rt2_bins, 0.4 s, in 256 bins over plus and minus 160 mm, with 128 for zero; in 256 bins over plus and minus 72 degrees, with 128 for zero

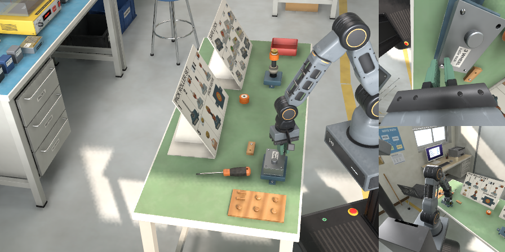R 384 -46 886, -1 0 -100, 100 -3 -1, 13. Base. Camera 1055 1266 2142, -19 -77 -61, -96 28 -5

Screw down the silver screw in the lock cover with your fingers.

0 128 128 128 129 128 213 220 128 128 128
